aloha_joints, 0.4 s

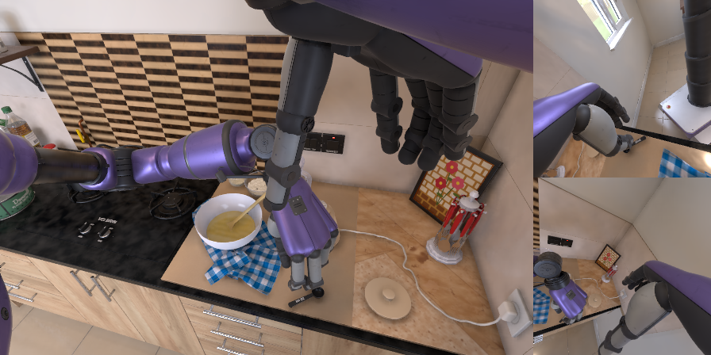R joints 101 4 -70 111 70 -115 98, 554 99 598, 0 0 -100, 100 0 0, 168, tips 26 -18 216, 37 182 218, 7 183 219, -22 184 213, -49 181 180. L joints 31 42 -36 112 81 -84 -46, 569 237 172, -1 1 -100, 6 100 1, 34, tips 26 -51 218, 42 -111 219, 11 -112 219, -17 -71 116, -37 -69 104. Torso joints 697. Camera 330 -118 823, 36 70 -63, 87 -49 -5
[0.549, 0.727, -0.623, 1.959, 1.412, -1.462, -0.810, 0.21, 0.026, -0.051, 0.218, 0.042, -0.111, 0.219, 0.011, -0.112, 0.219, -0.017, -0.071, 0.116, -0.037, -0.069, 0.104, 1.771, 0.064, -1.227, 1.939, 1.214, -2.001, 1.715, 1.00, 0.026, -0.018, 0.216, 0.037, 0.182, 0.218, 0.007, 0.183, 0.219, -0.022, 0.184, 0.213, -0.049, 0.181, 0.180, 0.697]

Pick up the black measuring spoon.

[0.498, 0.680, -0.661, 1.867, 1.359, -1.409, -0.944, 0.21, 0.026, -0.051, 0.218, 0.041, -0.111, 0.219, 0.011, -0.113, 0.220, -0.017, -0.071, 0.116, -0.037, -0.069, 0.103, 1.770, 0.065, -1.227, 1.939, 1.214, -2.000, 1.714, 1.00, 0.026, -0.018, 0.216, 0.037, 0.182, 0.218, 0.007, 0.183, 0.219, -0.022, 0.184, 0.213, -0.049, 0.181, 0.180, 0.697]
